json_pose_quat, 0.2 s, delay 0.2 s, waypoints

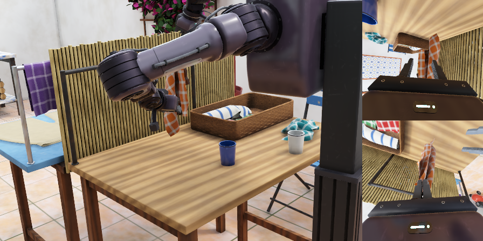R 527 -91 396, 46 -7 -88, -20 96 -18, 2. L 473 48 202, 31 -83 -47, 94 35 0, 49. Camera -448 1068 583, 62 -72 -29, -77 -64 -5
{"right": {"position": [0.527, -0.091, 0.396], "rotation": [0.232, -0.118, 0.963, -0.065], "gripper": 0.002}, "left": {"position": [0.473, 0.048, 0.202], "rotation": [0.424, 0.488, 0.704, -0.294], "gripper": 0.049}}

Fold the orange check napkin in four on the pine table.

{"right": {"position": [0.526, -0.091, 0.396], "rotation": [0.233, -0.123, 0.963, -0.063], "gripper": 0.003}, "left": {"position": [0.473, 0.041, 0.201], "rotation": [0.430, 0.473, 0.714, -0.286], "gripper": 0.048}}
